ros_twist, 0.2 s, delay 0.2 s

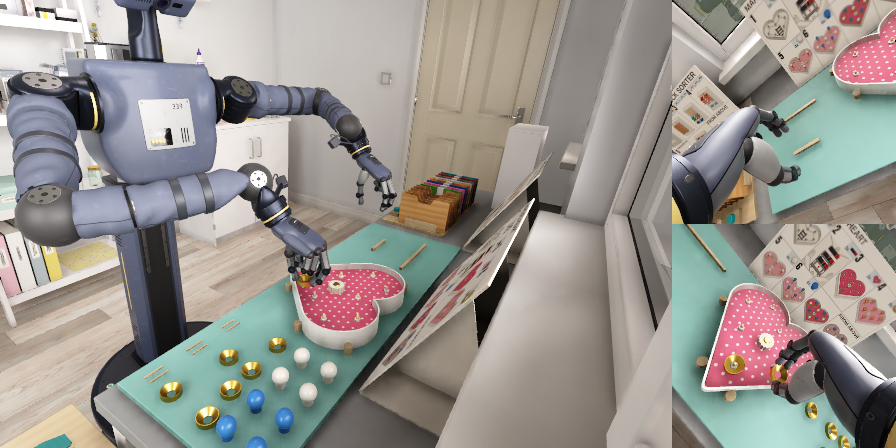R 554 43 86, -1 0 -100, 88 47 -1, 23, tips 15 25 125, 24 63 126, 6 64 125, -10 41 58, -21 41 52. L 465 394 142, 0 0 -100, -99 -14 0, 56, tips 15 -11 124, 24 -82 126, 6 -82 125, -10 -40 66, -22 -39 59. Base. Camera 1021 -438 489, -59 71 -39, 76 65 6

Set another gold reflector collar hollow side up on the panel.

right_twist: {linear: {x: 0.007, y: 0.198, z: -0.008}, angular: {x: 0.00, y: 0.00, z: 0.00}}
right_gripper: {position: 0.009}
right_thumb: {thumb_x: 0.000, thumb_y: 0.000, thumb_z: 0.000}
right_index: {index_x: 0.000, index_y: 0.000, index_z: 0.000}
right_middle: {middle_x: 0.000, middle_y: 0.000, middle_z: 0.000}
right_ring: {ring_x: 0.000, ring_y: 0.000, ring_z: 0.000}
right_little: {little_x: 0.000, little_y: 0.000, little_z: 0.000}
left_twist: {linear: {x: 0.000, y: 0.000, z: 0.000}, angular: {x: 0.00, y: 0.00, z: 0.00}}
left_gripper: {position: 0.056}
left_thumb: {thumb_x: 0.000, thumb_y: 0.000, thumb_z: 0.000}
left_index: {index_x: 0.000, index_y: 0.000, index_z: 0.000}
left_middle: {middle_x: 0.000, middle_y: 0.000, middle_z: 0.000}
left_ring: {ring_x: 0.000, ring_y: 0.000, ring_z: 0.000}
left_little: {little_x: 0.000, little_y: 0.000, little_z: 0.000}
cmd_vel: {linear: {x: 0.000, y: 0.000}, angular: {z: 0.00}}
